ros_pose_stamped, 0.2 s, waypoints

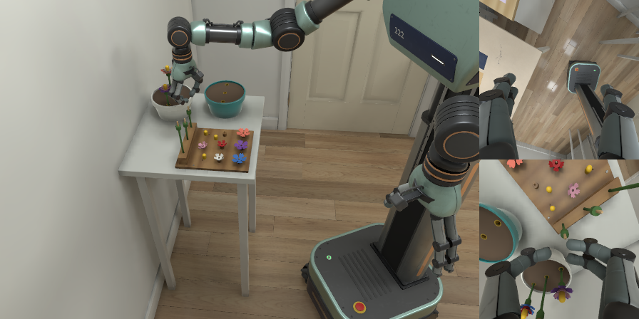R 592 -445 147, 0 0 -100, 87 50 0, 20, tips 0 -19 130, 12 18 131, -12 18 131. L 372 360 337, 0 0 -100, 0 -100 0, 126, tips 0 75 145, 12 -74 147, -12 -74 147. Base. Camera 794 662 931, -23 -68 -69, -94 34 -2
right_pose: {position: {x: 0.5918, y: -0.4445, z: 0.1472}, orientation: {x: 0.501, y: 0.865, z: 0.000, w: 0.001}}
right_gripper: {position: 0.0200}
right_thumb: {thumb_x: 0.0000, thumb_y: -0.0192, thumb_z: 0.1295}
right_index: {index_x: 0.0115, index_y: 0.0179, index_z: 0.1306}
right_middle: {middle_x: -0.0115, middle_y: 0.0179, middle_z: 0.1306}
left_pose: {position: {x: 0.3716, y: 0.3603, z: 0.3365}, orientation: {x: 1.000, y: 0.000, z: -0.001, w: 0.000}}
left_gripper: {position: 0.1261}
left_thumb: {thumb_x: 0.0000, thumb_y: 0.0751, thumb_z: 0.1454}
left_index: {index_x: 0.0115, index_y: -0.0741, index_z: 0.1465}
left_middle: {middle_x: -0.0115, middle_y: -0.0741, middle_z: 0.1465}
base: {forward: 0.0000, left: 0.0000, turn_left: 0.000}

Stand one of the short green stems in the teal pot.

right_pose: {position: {x: 0.5940, y: -0.4361, z: 0.1391}, orientation: {x: 0.501, y: 0.865, z: 0.000, w: 0.001}}
right_gripper: {position: 0.0204}
right_thumb: {thumb_x: 0.0000, thumb_y: -0.0192, thumb_z: 0.1296}
right_index: {index_x: 0.0115, index_y: 0.0183, index_z: 0.1307}
right_middle: {middle_x: -0.0115, middle_y: 0.0183, middle_z: 0.1307}
left_pose: {position: {x: 0.3718, y: 0.3604, z: 0.3365}, orientation: {x: 1.000, y: 0.000, z: 0.000, w: 0.000}}
base: {forward: -0.0001, left: 0.0000, turn_left: 0.000}
